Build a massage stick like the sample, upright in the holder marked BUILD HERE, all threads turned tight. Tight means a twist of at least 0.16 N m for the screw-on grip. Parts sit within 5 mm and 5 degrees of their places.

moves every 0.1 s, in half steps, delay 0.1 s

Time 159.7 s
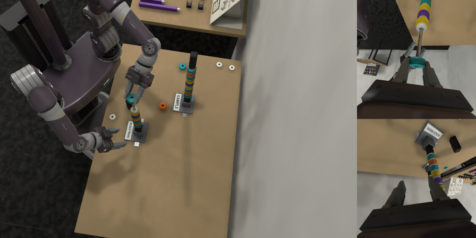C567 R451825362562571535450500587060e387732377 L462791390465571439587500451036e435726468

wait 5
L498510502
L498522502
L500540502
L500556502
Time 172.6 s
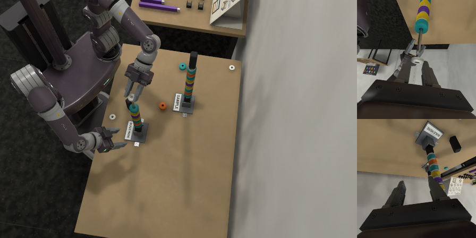C567 R451825362562571535450500587060e387732377 L462787390465571438587500451031e434725469

L498512502
L498510502
L498508502
L500504502
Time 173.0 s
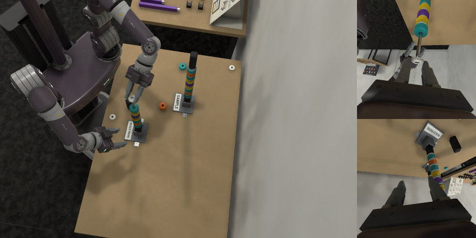C567 R451825362562571535450500587060e387732377 L462790390465571438587500451031e434726468

hold
hold
hold
R495508510500496500500 L498512502
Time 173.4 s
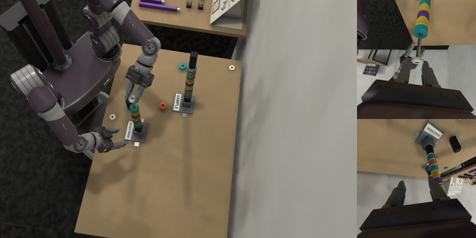C567 R451825362562571535450500587060e387732377 L463791390465571438587500451031e435726468

R491520522500492500500 L498530502
R484536539500484500500 L498552502
R477554557500478500500 L498566502
R470566566500472500500 L500562502
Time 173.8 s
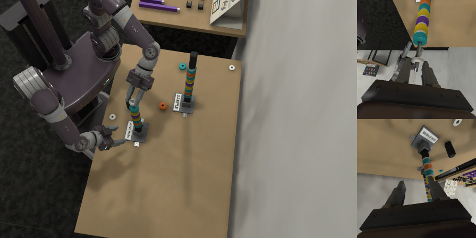C567 R449831368558571540443501582060e388733376 L462800390465570438587500451031e437726466

R464574572500468500500 L500550502
R460576572500466500500 L498530502
R458576572500466500500 L498512502500500500530
R456576572500466500500 L498502502
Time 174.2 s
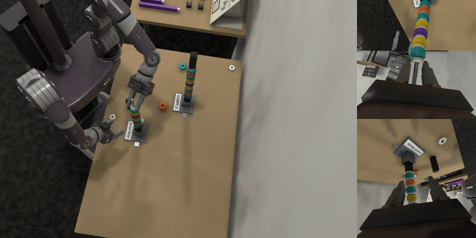C567 R441848384547570553425501566060e396741370 L462809390465570438587500451031e441728462

R458576572500468502500 L500500504
R460574572500470502500 L507498516
R462572574500472500500 L516500533
R466568570498476500500 L529514552500498500500
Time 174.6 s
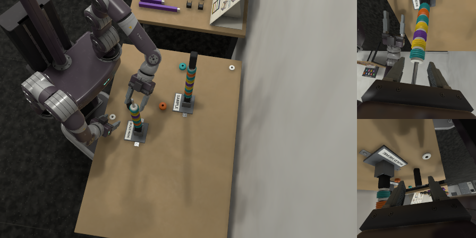C567 R434863397534570562413500549060e408753366 L463810391465570438587500451061e441728463

R471560560498482500500 L539532564500496500500
R482546539500488500500 L541558562500494500500
R489532519500494500500 L539580554502490498500
R496516506 L538592546502490498500
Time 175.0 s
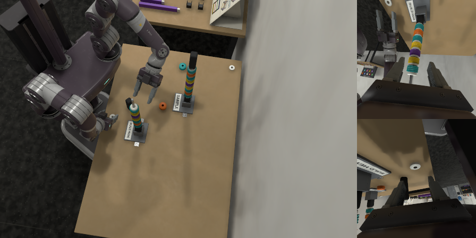C567 R428877410525570567406500535060e418767368 L472819405467570437589500454061e446730464

R498504500 L536596544502490500500
L534596544500488500500
L534596544500488498500
L534596544502488498500
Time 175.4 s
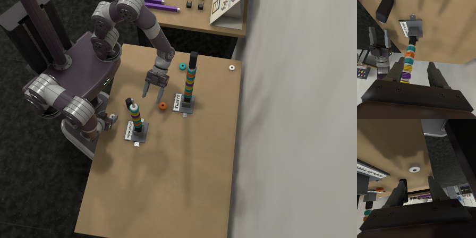C567 R428879411525571566406500535060e419769368 L481840414472570434592500461061e463738463

L536596542502488498492
L536596542502488498500
L536596542502488498500
L532592540502488498500
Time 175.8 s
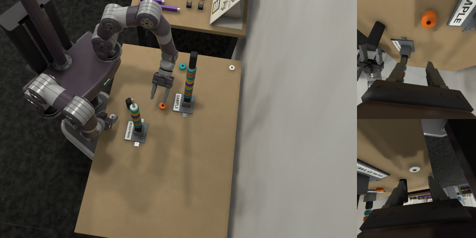C567 R428878411525571566406500535060e419769368 L489861423478570432595500469053e479753466

L526582533502490498500
L517562521
L507542510502496498500
L502520504
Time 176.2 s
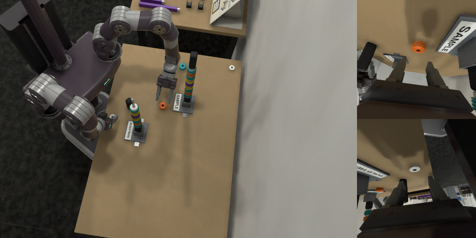C567 R428878411525571566406500535060e419769368 L494877429481570431597500474053e490768470

L498504502
hold
L498498500500500500500
hold
hold
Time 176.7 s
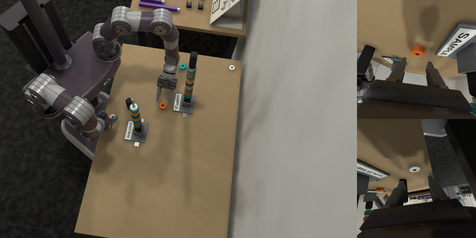C567 R428878411525571566406500535060e419769368 L494879430482571432597500475053e491770471

hold
hold
L496498498
hold
L498498500
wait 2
L496504498
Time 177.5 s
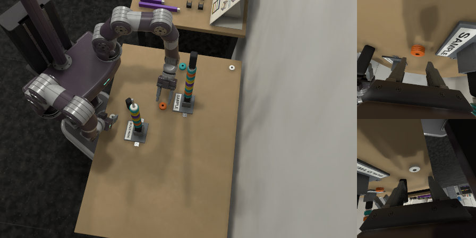C567 R428878411525571566406500535060e419769368 L494878429482571432597500475053e491770471

L496512494
L495522488
L495530486
L495532490
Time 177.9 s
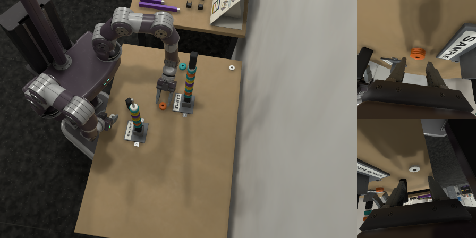C567 R428878411525571566406500535060e419769368 L493882427482571432597500474053e492773469

L496526494
L498516498
L498508500
hold
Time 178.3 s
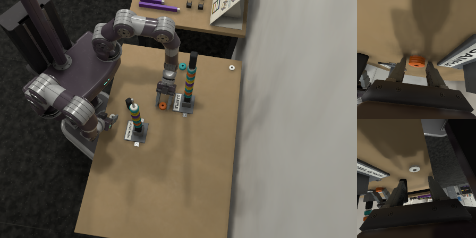C567 R428878411525571566406500535060e419769368 L493888426482571432597500475053e494779468

hold
L498498500500500500476
hold
hold
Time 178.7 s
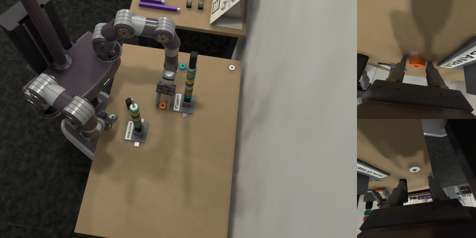C567 R428878411525571566406500535060e419769368 L493888426482571432597500475053e494779467

hold
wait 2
L498482500
L498462500
L494438502502500500500
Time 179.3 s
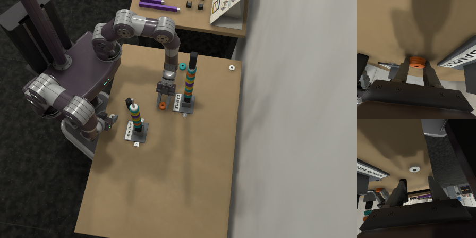C567 R428879411525571566406500535060e419769368 L493887426482571432597500475038e493778468

L488418501502500502500
L484402501504502504500
L480394501506502506500
L476392499504504506500
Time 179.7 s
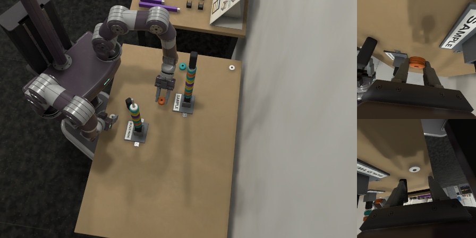C567 R428879411525571566406500535060e419769368 L491870427482572433597501475038e486762468

L474392495502506504500
L475394489502508502500
L475394485500510500500
L475392483498510498500
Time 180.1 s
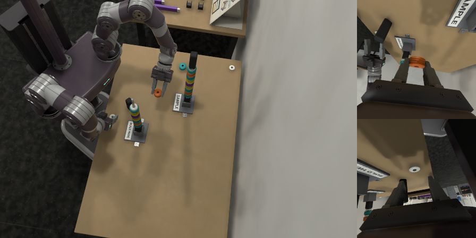C567 R428879411525571566406500535060e419769368 L486847425479574436596504472038e470742468

L475392481498512496500
L473394476496514496500
L473396473496514496500
L476396471496514496500
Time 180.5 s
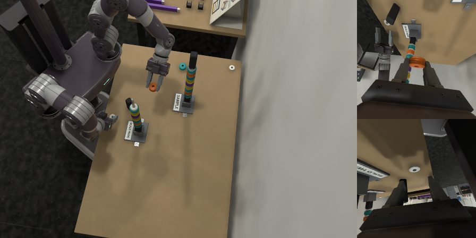C567 R428878411525571566406500535060e419769368 L482827422477574437594501466038e450731469

L474396467496512498500
L470400460496512500500
L469404452496512502500
L465414440496510504500
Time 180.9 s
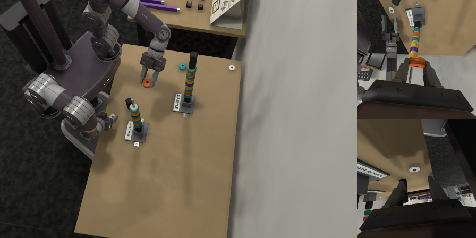C567 R428878411525571566406500535060e419769368 L476802414473574438590497457038e436726471

L462426430496508506500
L458448424496506506500
L458472424496504506500
L467490440
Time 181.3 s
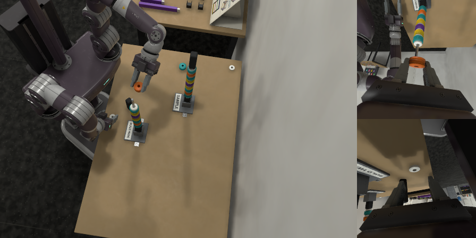C567 R428878411525571566406500535060e419769368 L468787399467572439587499451038e433725471

L476498461
L487500481
hold
L498498500
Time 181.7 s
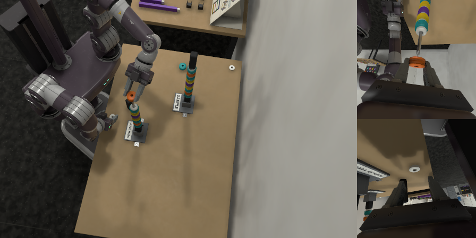C567 R428878411525571566406500535060e419769368 L462786390465571438587500450038e434725469

hold
hold
hold
R500506504 L498506502
R502512508e514516503 L496514500
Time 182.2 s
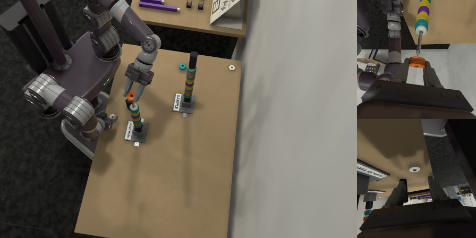C567 R428878411525571566406500535060e419769368 L462786390465571438587500450038e434725469

R503524512e522526503 L498514500
R505532514 L498512502
R503532512 L498510502
R502526508 L498508502
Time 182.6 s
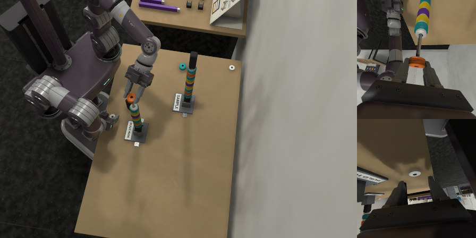C567 R429884413525571566406500535060e423775369 L462790390465571438587500450038e434726468

R500518504
R498508500 L498500500
R498502500
hold
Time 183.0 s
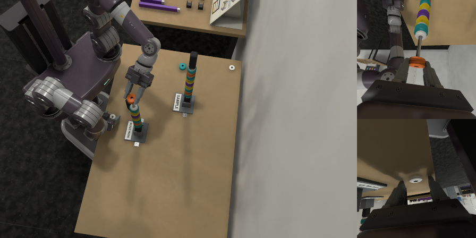C567 R429888414525570567406500535060e424779369 L462791390465570438587500450038e435726468

hold
R498500500500500500460
hold
hold
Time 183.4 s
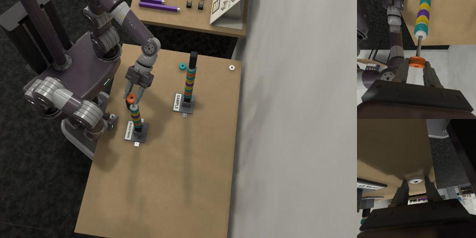C567 R429888414525570566406500535030e424780369 L462791389465571438587500450038e435726468

R500498502
hold
hold
hold
L498510502
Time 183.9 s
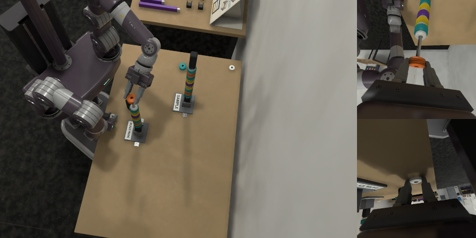C567 R429888414525571566406500535029e424780369 L462791389465571438587500450038e435726468

R498496500 L498524502
R500482500 L498544502
R502464498500498502500 L498558502
R506440494502496504500 L498554502
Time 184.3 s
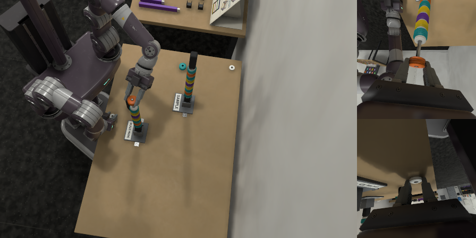C567 R429887414525571566406500535029e424778369 L462797389465570438587500450038e436727466

R511418489506494504500 L498542502
R519404483508492506500 L498526502
R523398477509492511500 L498512502500500500522
R522398471510494509500
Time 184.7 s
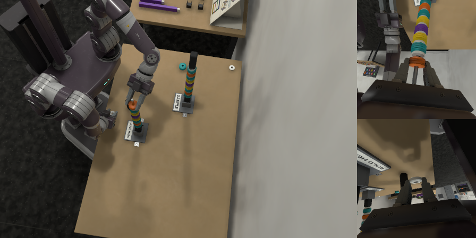C567 R432870411520570569405496531029e419761371 L462806389465570438587500450038e440728463

R520400465508496506500 L498498502
R518398459504502502500
R515400455500510498500 L498498504
R511402449496516494500 L505498516
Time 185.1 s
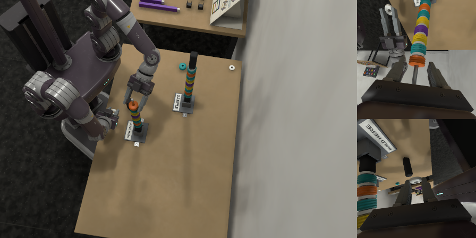C567 R436848403515568572405490529029e408744374 L462807389465570438587500450060e440728463

R511402445494520492500 L516500531500498500500
R509404444495522490500 L529508552500492498500
R509404444493526488500 L540518570502486498500
R513400449493528488500 L546532581502480500500
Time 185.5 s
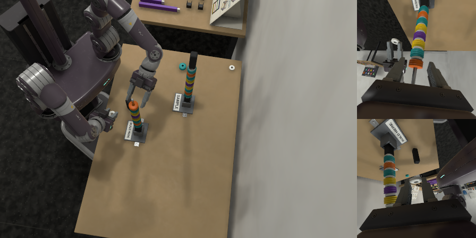C567 R439830393528569567409496541029e390732380 L465807394466570438588500452060e440728465

R520398457492528492500 L550544583500474500500
R532398470496526496500 L550554581500468498500
R541400486498526498500 L550560579502464498500
R554406507502524502500 L550562579502464498500
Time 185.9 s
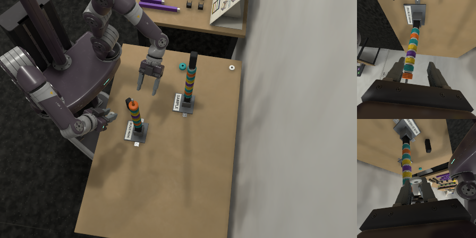C567 R442808382545570555420505559029e377726391 L476815411477570433594499467060e443729469

R565418528506520504500 L548562579502464500500
R570440542506514504500 L548562581504464500500
R569462548504510502500 L548562581504462500500
R554482541504506500500 L546562583502462500500
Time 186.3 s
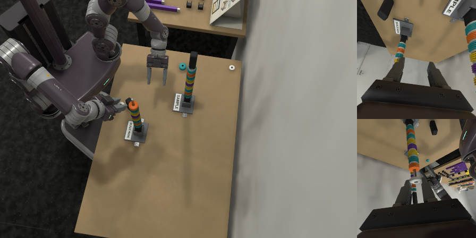C567 R456789387551571548431502572029e374725397 L488830431498570429600500497060e451732474

R534496530 L546562583502462498500
R517500517 L544562583502462498500
L543562585502462500500
R498500500 L543560585502462500500
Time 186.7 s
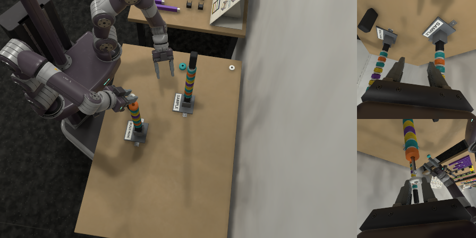C567 R465787393552571548432500574029e376725396 L497842446515570430598500521060e462740483

L543562585504464500500
L543562585504464500500
L541562584502462500500
L541562586502462500500
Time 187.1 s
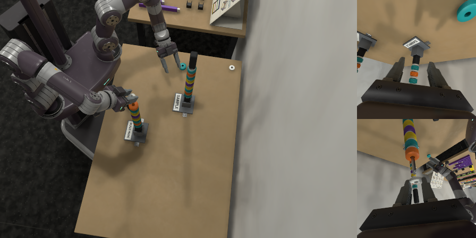C567 R465787394553570548433500574029e376725396 L508857467534571438587500549060e470750495

L541562584502464498500
L536562576502468498500
L530558566502472500500
L520546545502480500500
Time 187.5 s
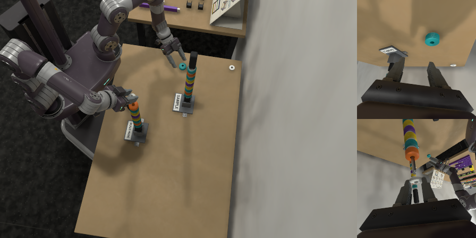C567 R465787394552570548433500574029e376725396 L517871485549570449572500569060e475763507

L511532525
L503516510502496500500
hold
hold
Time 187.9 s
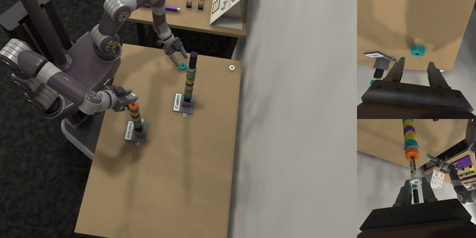C567 R465787394552571548433500574029e376725396 L520879492553571454566500576060e477770511

hold
R498506498 L500504496
R498512498 L504512494
R498514498 L506524492
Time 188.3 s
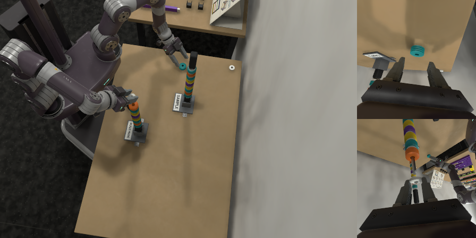C567 R465788393552571548433500574029e377725396 L520879491553571454565500576060e478771511

R498512500 L509532490
R498512500 L506532492
R498510498 L504526494
L500516496
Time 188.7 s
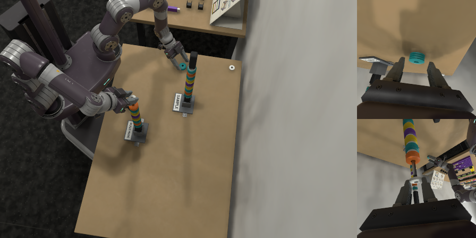C567 R465791394552570548433500574029e378726396 L522886490553571454565500576060e481777511

R496500500 L498508500
hold
hold
L498500500500498500468
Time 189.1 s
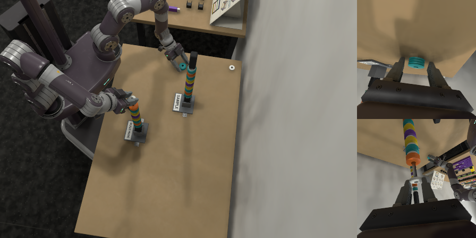C567 R465791393553570548433500574029e378726396 L522888489553571454565500576060e482779511

hold
hold
hold
hold
hold
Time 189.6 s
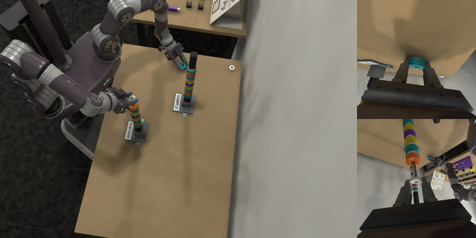C567 R465791394552570548433500574029e378726396 L522888490554571454565499576038e482779511

R498506498 L496486496500502500500
R498516498 L493468490
R496528498 L489444479500506500500
R496536498 L482426465500512500500
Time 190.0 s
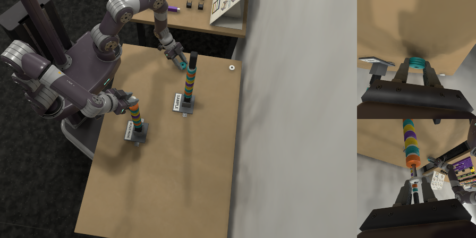C567 R465794393552571548432500574029e378726395 L521884488554571454565499576038e481776510

R498536500 L475418449500518498500
R498530500 L469416438500520498500
R496518498 L466416434500522498500
R496510498500502500531 L464418432498524500500
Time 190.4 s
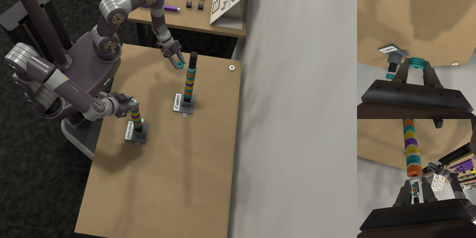C567 R465801393552570548432500574029e381727394 L516866477548571449574498567038e475760502

L464418430498526500500
L462418430500528500500
R498498500 L462418432500530500500
R496498498 L462418434498530500500
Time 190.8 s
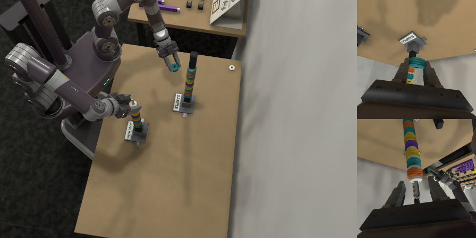C567 R465802393553571547433500574060e382727393 L508849462538572441585497552038e466745490

R487496489 L462416434498532502500
R473494475 L464416434500534502500
R461492450500504500500 L462416434500536502500
R454492429500508500500 L460416434500536502500
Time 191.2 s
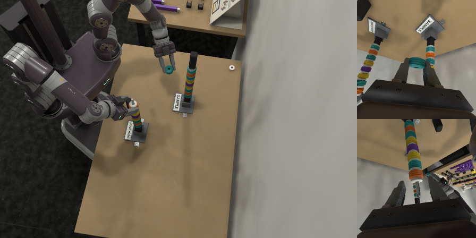C567 R461802389553570547433500575060e380726393 L500831448523572435595498531038e452733480

R459490410500514500500 L460416434498536502500
R470490396500520500500 L459418436498536502500
R476492391498522502500 L458420434498536502500
R478494391498522502500 L456422431498536502500
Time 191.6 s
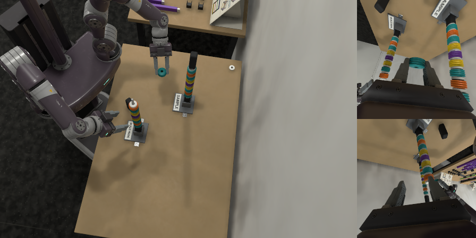C567 R453800369558570541443500582060e378727390 L492814434505573431600499505038e439727475

R480492399500524500500 L454426431498536502500
R483490411500524500500 L450430429498536502500
R488490435498520502500 L448434425498536502500
R492492460498512502500 L446440423496534502500
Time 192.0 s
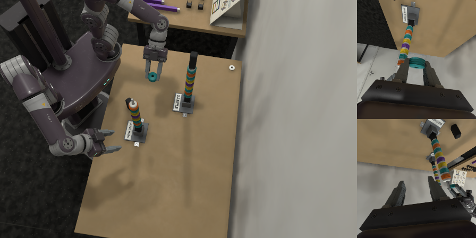C567 R450798350564570532455500589060e379728383 L483800420488573432598500482038e431726474

R497496482500506500500 L444448423496532502500
L442454421496530502500
L444466421496526502500
L450478427496520502500
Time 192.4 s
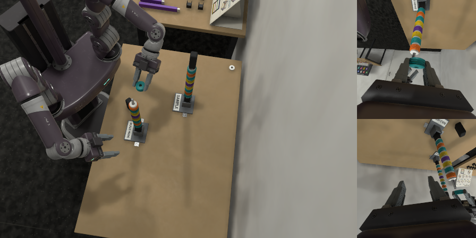C567 R449797344565571528460500592060e379728382 L469788401470572437590500457038e431725472

L463488446
L476496465498504500500
L489498481
L496498496
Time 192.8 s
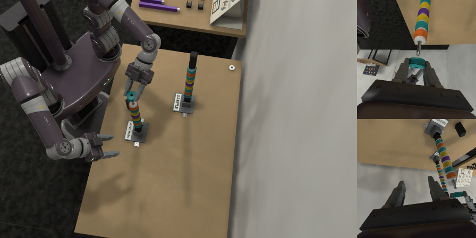C567 R449797344565571528461500592060e379728382 L462787390465571439587500451038e433725469

hold
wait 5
L500500502
hold
R500498502
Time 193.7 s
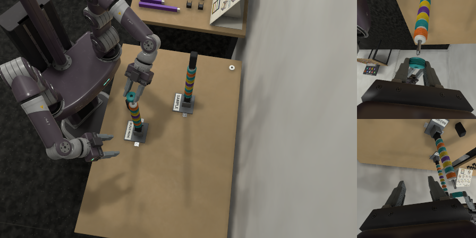C567 R449797344565571528460500592060e379728382 L462787390465571438587500451038e433726469

hold
hold
L498506504
L500514504
L500514504
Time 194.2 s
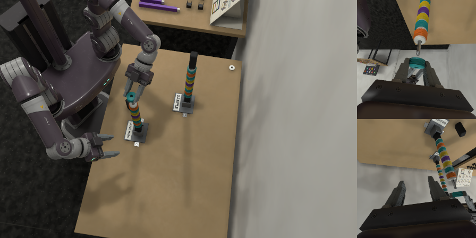C567 R449797344565571528460500592060e379728382 L462788390465571438587500451038e434726469

L500512502
L498510502
L498508502
L498504502
